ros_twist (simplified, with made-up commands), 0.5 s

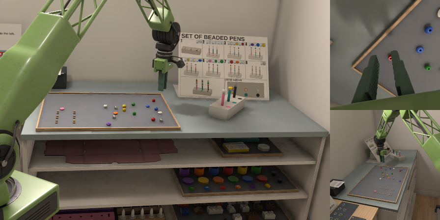R 930 -70 63, 0 0 -100, -100 -8 0, 24. Base. Camera -543 -702 579, 86 36 -35, 41 -91 8

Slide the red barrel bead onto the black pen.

twist: {linear: {x: -0.016, y: 0.050, z: -0.047}, angular: {x: 0.00, y: 0.00, z: 0.00}}
gripper: {position: 0.024}
cmd_vel: {linear: {x: 0.000, y: 0.000}, angular: {z: 0.000}}
